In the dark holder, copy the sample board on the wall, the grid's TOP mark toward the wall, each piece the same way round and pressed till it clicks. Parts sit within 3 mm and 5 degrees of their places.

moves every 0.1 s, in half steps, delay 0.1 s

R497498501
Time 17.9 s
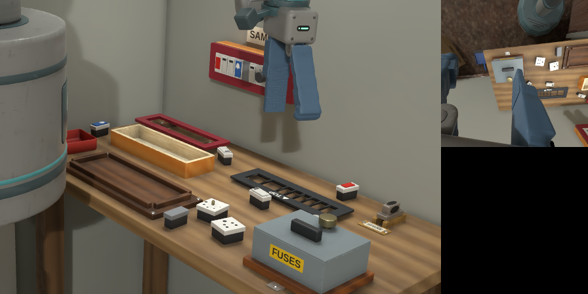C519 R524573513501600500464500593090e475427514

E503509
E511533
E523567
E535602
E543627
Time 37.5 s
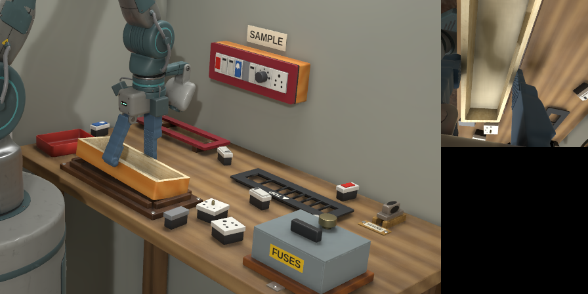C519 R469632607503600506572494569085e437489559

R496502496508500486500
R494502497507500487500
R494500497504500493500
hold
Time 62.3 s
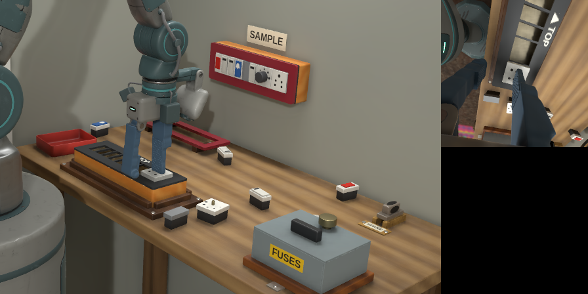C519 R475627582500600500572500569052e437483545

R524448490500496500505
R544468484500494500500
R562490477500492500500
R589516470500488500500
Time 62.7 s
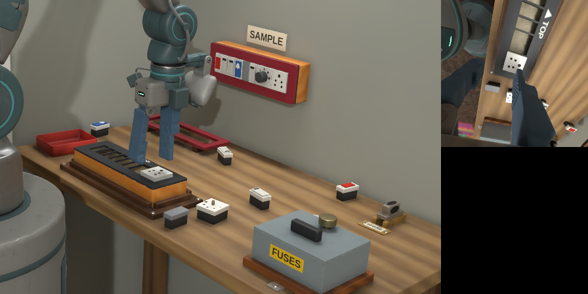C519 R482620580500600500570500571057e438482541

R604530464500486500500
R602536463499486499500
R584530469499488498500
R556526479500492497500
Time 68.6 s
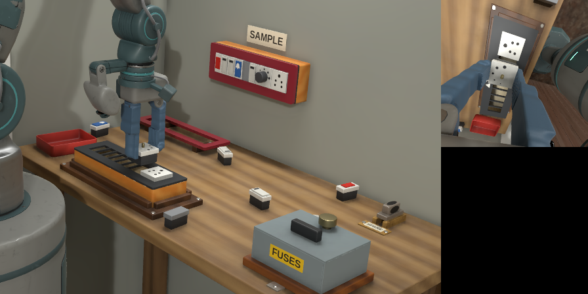C519 R464622587499600501428500431044e430481544

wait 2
R500502497501498499500
R498508496
R499516496503500500500
R499522496
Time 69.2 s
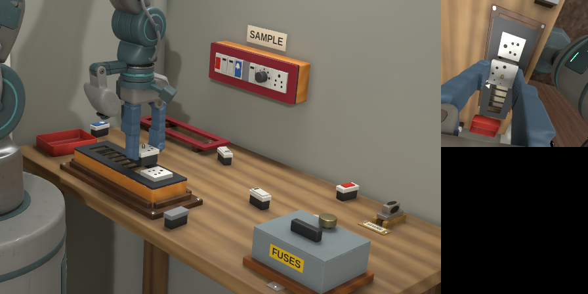C519 R464623587500600501428501430044e430481544

R499528496
R497528497
R499516499
hold
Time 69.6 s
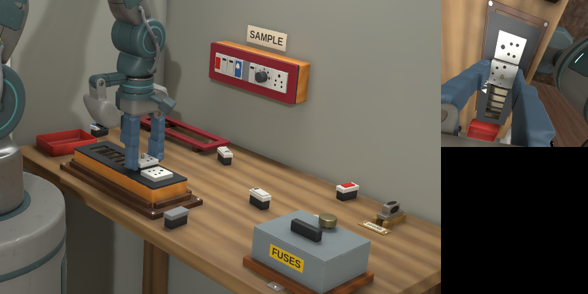C519 R464629587499600502428501431044e434483548

hold
R499498499500500500510
R499498499500500500508
hold
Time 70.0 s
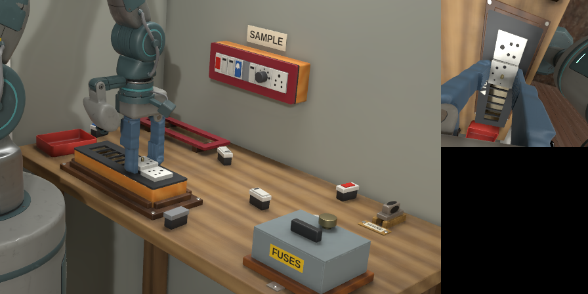C519 R464629587499600502428501431044e434483548

hold
R500496497
R500488497
R500478497
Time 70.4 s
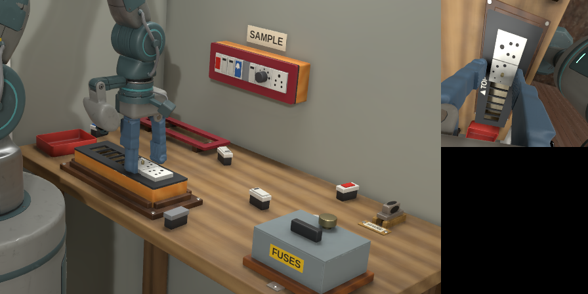C519 R464629587499600502428501431052e434483548

R497472497
R499474499
R509486508499500499500
R517498514
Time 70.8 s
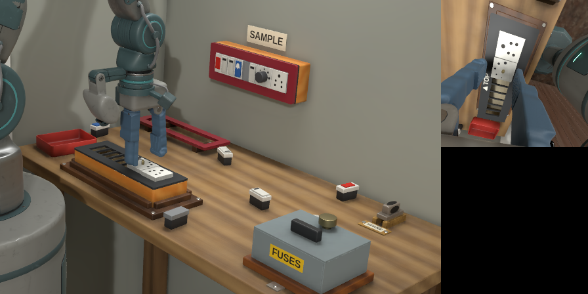C519 R464624587500600502428501431052e431482545

R516512515
R510518510499500499500
R503522503
R500522500
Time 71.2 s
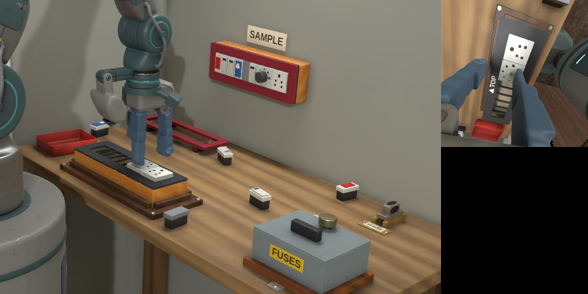C519 R467627590500600500428500431052e434484549

R499518499
hold
hold
R501494499500500500500
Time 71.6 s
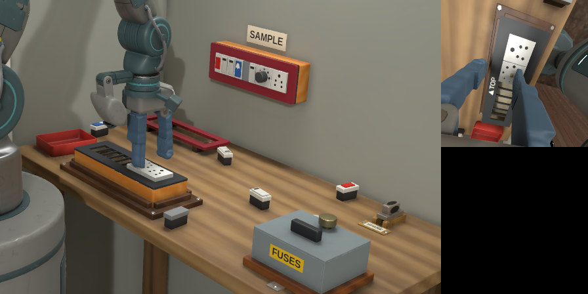C519 R467627590500600500428500431052e435484550

R504472496
R514450491501504499500
R527442484501508499505
R550460473500516500500
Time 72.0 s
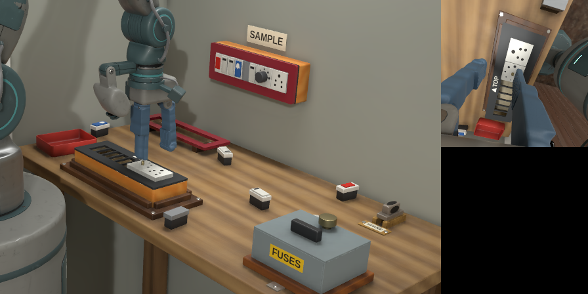C519 R469621589500600500427501432052e432482546

R573484464500522500500
R599502453500528500500
R616512444500532500500
R627518439498536499500
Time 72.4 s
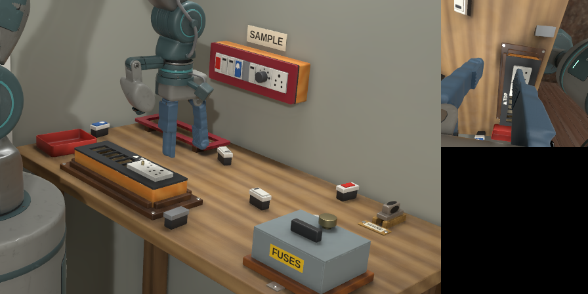C519 R488619580499600501415500447057e440483541

R631520438498538499500
R629520438499538497500
R630518437499536497500
R630518438499536497500
